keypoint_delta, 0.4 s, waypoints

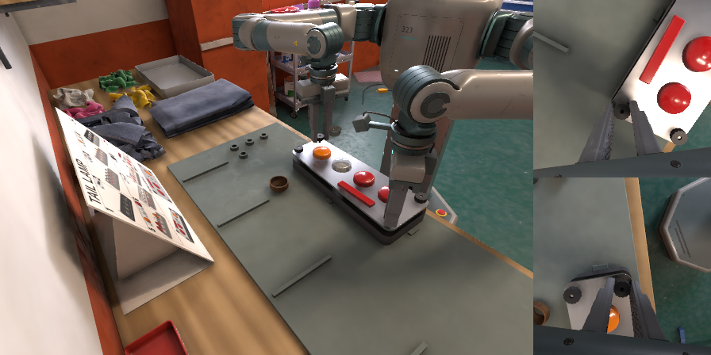R 122 466 766, 0 100 0, 96 0 28, 24. L 222 464 441, 0 100 0, 33 0 94, 24. Base. Camera 546, -4 62 78, 100 7 0

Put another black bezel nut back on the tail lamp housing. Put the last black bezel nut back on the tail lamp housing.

R500504500523499507477499493 L500504500492500477508500522
